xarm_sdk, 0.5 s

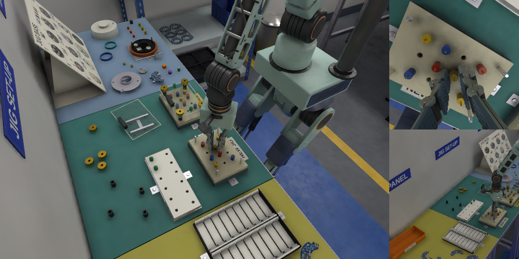R 407 110 56, 0 0 -100, 68 -73 0, 17. Base. Camera 724 527 756, -32 -56 -77, -87 49 0
arm.set_servo_cartesian([407.3, 109.5, 56.2, -180.0, 0.1, 43.1])
arm.set_gripper_position(102)
base.move(0.0, 0.0, 0.0)

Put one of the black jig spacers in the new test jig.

arm.set_servo_cartesian([440.1, 110.5, 91.8, -180.0, 0.0, 39.3])
arm.set_gripper_position(170)
base.move(-0.1, 0.2, 0.0)
